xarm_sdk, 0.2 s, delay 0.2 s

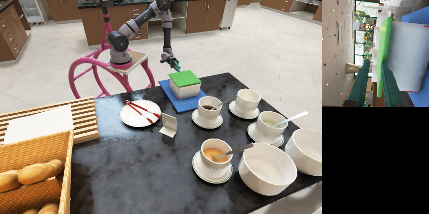R 702 -38 137, 70 -71 0, 0 0 -100, 22. Camera 1103 -1203 801, -33 69 -65, 90 43 0
arm.set_servo_cartesian([702.4, -38.4, 136.8, -90.1, -0.2, -135.3])
arm.set_gripper_position(233)

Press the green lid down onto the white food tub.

arm.set_servo_cartesian([710.5, -46.2, 136.4, -89.9, -0.1, -135.3])
